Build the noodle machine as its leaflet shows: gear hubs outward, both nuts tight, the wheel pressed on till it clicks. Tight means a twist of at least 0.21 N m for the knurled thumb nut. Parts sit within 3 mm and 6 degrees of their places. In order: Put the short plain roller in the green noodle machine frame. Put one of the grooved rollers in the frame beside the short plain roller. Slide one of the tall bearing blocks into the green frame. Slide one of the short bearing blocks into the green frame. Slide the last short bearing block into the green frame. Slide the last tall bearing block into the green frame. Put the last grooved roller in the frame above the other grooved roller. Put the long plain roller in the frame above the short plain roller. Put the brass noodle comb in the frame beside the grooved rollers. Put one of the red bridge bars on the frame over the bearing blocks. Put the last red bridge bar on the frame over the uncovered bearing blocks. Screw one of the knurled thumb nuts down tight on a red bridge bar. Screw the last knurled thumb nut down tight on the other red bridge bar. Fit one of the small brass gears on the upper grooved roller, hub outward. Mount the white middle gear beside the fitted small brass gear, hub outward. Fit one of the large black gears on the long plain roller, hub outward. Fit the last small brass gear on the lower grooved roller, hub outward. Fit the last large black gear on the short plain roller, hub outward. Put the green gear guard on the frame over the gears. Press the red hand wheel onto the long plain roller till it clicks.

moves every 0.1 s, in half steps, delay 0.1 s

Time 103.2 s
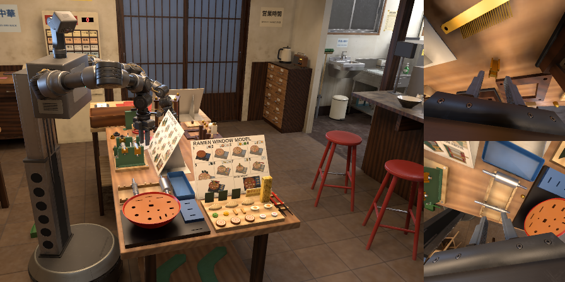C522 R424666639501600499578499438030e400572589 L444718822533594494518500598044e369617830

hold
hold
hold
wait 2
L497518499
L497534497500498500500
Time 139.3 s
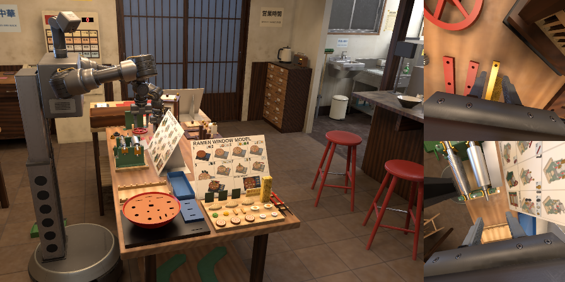C522 R409666696499600501595501531049e426572643 L411725827500600500592500539035e361619821

hold
hold
hold
L497518503
L496534506500498500500
L496544502
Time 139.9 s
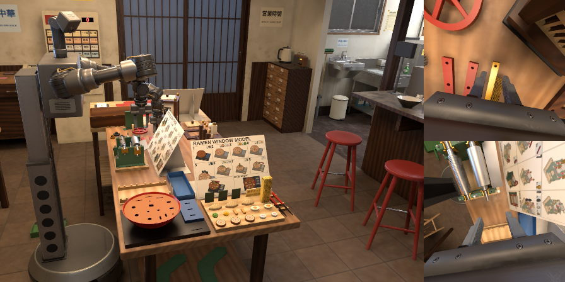C522 R409666696499600501595501531049e426572643 L411727827500600500592500539035e361620821

L502536495
L502524495
hold
hold
L497500499500500500465
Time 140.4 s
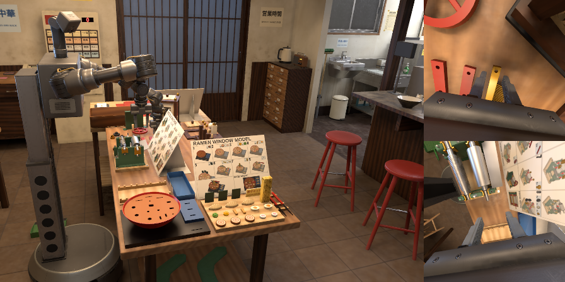C522 R409666696499600501595501531049e426572643 L411733827500600500592500540035e362626817

hold
hold
hold
hold
hold
L500478500
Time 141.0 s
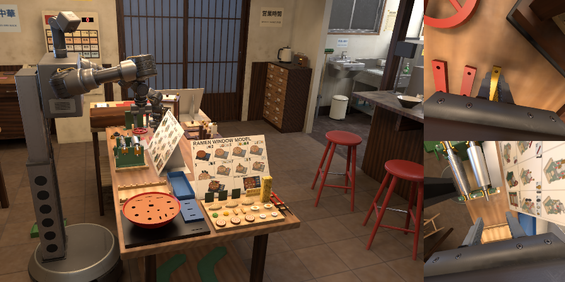C522 R409666697499600501595501531049e426572643 L410733827500600500592500540015e362626817

L496456500
L483436501
L461428501e456434566
L430430499e433434580
L401440496e414444585
